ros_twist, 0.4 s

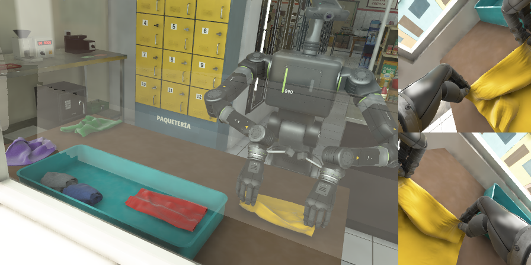R 583 5 860, 0 0 -100, 99 15 0, 0, tips 16 35 124, 21 49 125, 5 49 125, -13 47 122, -27 48 109. L 582 192 858, 1 0 -100, -99 13 -1, 0, tips 15 -43 123, 21 -49 125, 5 -46 125, -12 -46 121, -28 -49 109. Base. Camera 1489 221 1463, -83 -40 -38, -46 88 9

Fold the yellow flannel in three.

right_twist: {linear: {x: 0.068, y: -0.001, z: -0.060}, angular: {x: 0.02, y: -0.03, z: 0.00}}
right_gripper: {position: 0.000}
right_thumb: {thumb_x: 0.000, thumb_y: 0.000, thumb_z: 0.000}
right_index: {index_x: 0.000, index_y: 0.000, index_z: 0.000}
right_middle: {middle_x: 0.000, middle_y: 0.000, middle_z: 0.000}
right_ring: {ring_x: 0.000, ring_y: 0.000, ring_z: 0.000}
right_little: {little_x: 0.000, little_y: 0.000, little_z: 0.000}
left_twist: {linear: {x: 0.066, y: 0.001, z: -0.061}, angular: {x: -0.02, y: -0.03, z: 0.02}}
left_gripper: {position: 0.000}
left_thumb: {thumb_x: 0.000, thumb_y: 0.000, thumb_z: 0.000}
left_index: {index_x: 0.000, index_y: 0.000, index_z: 0.000}
left_middle: {middle_x: 0.000, middle_y: 0.000, middle_z: 0.000}
left_ring: {ring_x: 0.000, ring_y: 0.000, ring_z: 0.000}
left_little: {little_x: 0.000, little_y: 0.000, little_z: 0.000}
cmd_vel: {linear: {x: 0.000, y: 0.000}, angular: {z: 0.000}}
